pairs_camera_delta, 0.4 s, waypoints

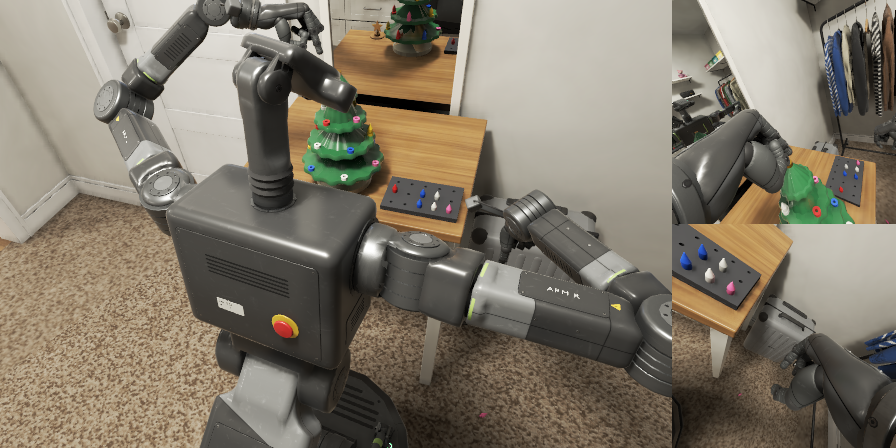R 371 65 1011, -3 75 66, 45 -58 68, 16, tips 15 26 124, 15 69 125, 6 43 74, -10 40 66, -21 39 60. L -40 -372 977, 61 66 44, -75 65 8, 0, tips 21 -44 80, 17 -48 125, 6 -44 74, -10 -40 66, -22 -39 60. Base. Camera 1596, -7 -71 -70

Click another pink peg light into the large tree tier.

R: position x=-6 y=+116 z=+91 rotation rx=-3.7 ry=+1.1 rz=-1.5 grip=-1 thumb thumb_x=+0 thumb_y=-1 thumb_z=+0 index index_x=+0 index_y=+1 index_z=+0 middle middle_x=+0 middle_y=+0 middle_z=+0 ring ring_x=+0 ring_y=+0 ring_z=+0 little little_x=+1 little_y=+0 little_z=+0 | L: rotation rx=+0.0 ry=+0.0 rz=+0.0 thumb thumb_x=-1 thumb_y=+0 thumb_z=+0 index index_x=-1 index_y=-1 index_z=+0 middle middle_x=+0 middle_y=+0 middle_z=+0 ring ring_x=+0 ring_y=+0 ring_z=+0 little little_x=+0 little_y=+0 little_z=+0 | base forward=+0 left=+0 turn_left=+0.0
